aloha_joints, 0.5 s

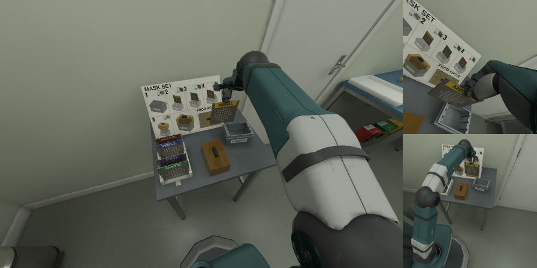R joints -75 29 61 48 1, 222 665 275, 1 8 -100, 27 96 8, 0, tips 14 40 125, 24 50 126, 6 54 125. Torso joints 529. Base. Head 71 50. Camera -35 246 626, 21 61 -77, 95 -33 0
[-1.309, 0.512, 1.068, 0.836, 0.012, 0.00, 0.014, 0.040, 0.125, 0.024, 0.050, 0.126, 0.006, 0.054, 0.125, 0.529, 0.000, 0.000, 0.000, 1.238, 0.872]

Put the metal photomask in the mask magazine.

[-1.194, 0.655, 0.907, 0.876, -0.004, 0.00, 0.017, 0.055, 0.119, 0.023, 0.048, 0.124, 0.006, 0.049, 0.123, 0.529, 0.000, 0.000, 0.000, 1.237, 0.872]
